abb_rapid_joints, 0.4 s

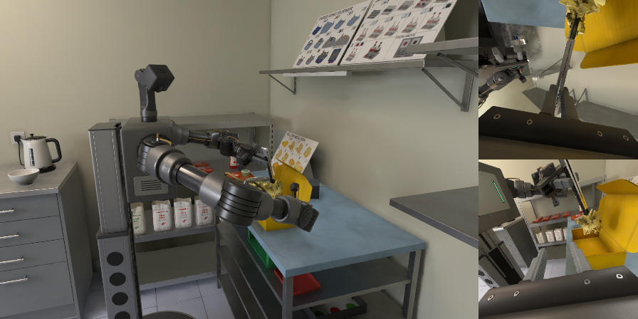R joints 76 61 -100 94 -13 66 -125, 476 -238 1023, -20 97 -11, 98 20 1, 44. L joints 75 22 -77 127 -25 -55 70, 510 -83 1138, 63 -75 -20, 75 52 42, 11. Torso joints 745. Base. Camera 99 -1309 1479, 23 94 -25, 97 -24 -1
T_ROB_R: MoveAbsJ [76.4,61.2,-99.8,93.7,-13.1,65.6,-125.2], vmax, fine, tool0;
T_ROB_R: g_MoveTo 44.1;
T_ROB_L: MoveAbsJ [74.8,21.9,-77.1,127.4,-24.9,-55.1,69.6], vmax, fine, tool0;
T_ROB_L: g_MoveTo 11.1;
Set_torso [745.1];
Set_base [0.0,0.0,0.0];

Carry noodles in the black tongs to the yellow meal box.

T_ROB_R: MoveAbsJ [76.5,61.3,-99.7,93.7,-13.1,65.7,-125.1], vmax, fine, tool0;
T_ROB_L: MoveAbsJ [57.5,14.8,-85.0,119.5,12.3,-55.8,19.5], vmax, fine, tool0;
T_ROB_L: g_MoveTo 5.4;
